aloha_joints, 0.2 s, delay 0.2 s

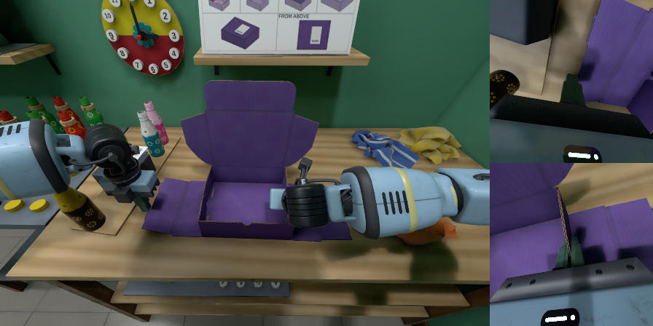R joints 115 33 -104 117 36 -79 98, 550 -117 808, 65 -3 -76, -5 -100 0, 3. L joints 124 51 -104 103 -91 79 -130, 511 274 813, -1 0 -100, -4 -100 0, 0. Torso joints 347. Base. Head 0 43. Camera 214 1 1253, 73 0 -68, 0 -100 0
[2.167, 0.888, -1.810, 1.803, -1.581, 1.378, -2.274, 0.00, 2.012, 0.569, -1.820, 2.040, 0.623, -1.387, 1.712, 0.02, 0.347, 0.000, 0.000, 0.000, 0.001, 0.752]

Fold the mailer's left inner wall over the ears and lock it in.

[2.229, 0.871, -1.780, 1.815, -1.474, 1.372, -2.262, 0.03, 1.998, 0.563, -1.839, 2.029, 0.569, -1.385, 1.731, 0.02, 0.342, 0.000, 0.000, 0.000, -0.002, 0.751]
